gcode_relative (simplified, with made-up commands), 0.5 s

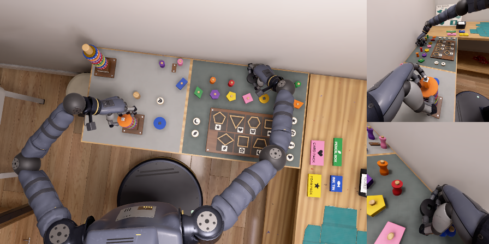R 601 -510 5, -6 25 -97, 97 25 0, 26, tips 16 19 107, 17 75 107, 6 43 69, -10 41 61, -21 40 55. L 446 37 214, -45 -19 -87, -40 92 1, 34, tips 16 -14 111, 15 -79 111, 7 -45 63, -10 -43 56, -22 -42 51. Base. Camera 333 -174 1458, 7 -1 -100, -9 -100 0

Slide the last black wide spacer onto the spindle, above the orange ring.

T1 G91 G1 X-15.6 Y72.6 Z63.7 A-0.2 B0.4 C-4.2 S11.0
T1 M100 (middle) 0.0 0.1 -3.7
T1 M100 (ring) 0.1 0.9 -4.0
T1 M100 (little) -0.7 0.6 -2.6
T2 G91 G1 X40.7 Y44.0 Z-10.3 A-0.4 B0.2 C4.9 S42.6
T2 M100 (thumb) -0.5 9.2 11.9
T2 M100 (index) -0.2 -11.9 12.2
T2 M100 (middle) 0.0 0.3 5.4
T2 M100 (ring) 0.2 2.4 1.9
T2 M100 (little) 0.3 1.1 1.3
